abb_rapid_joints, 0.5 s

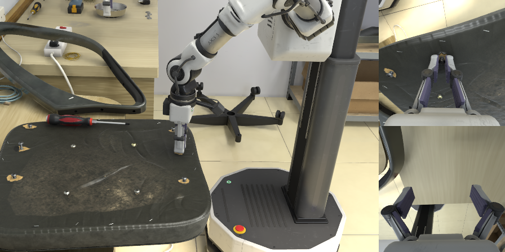R joints 127 0 67 0 -60 0, 680 -248 239, 0 0 -100, 0 -100 0, 96. L joints 141 52 114 -74 -39 -163, 437 465 97, 0 0 -100, 24 97 0, 12. Torso joints 599. Camera 516 1561 767, -8 -87 -49, -100 6 5
T_ROB_R: MoveAbsJ [126.6,0.0,66.7,-0.1,-59.9,0.1], vmax, fine, tool0;
T_ROB_R: g_MoveTo 96.0;
T_ROB_L: MoveAbsJ [141.2,51.5,114.4,-73.9,-39.3,-163.2], vmax, fine, tool0;
T_ROB_L: g_MoveTo 11.8;
Set_torso [598.6];

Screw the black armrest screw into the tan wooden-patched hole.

T_ROB_R: MoveAbsJ [126.6,0.0,66.6,-0.1,-59.9,0.1], vmax, fine, tool0;
T_ROB_L: MoveAbsJ [140.7,50.8,114.1,-73.0,-39.2,-101.4], vmax, fine, tool0;
T_ROB_L: g_MoveTo 26.8;
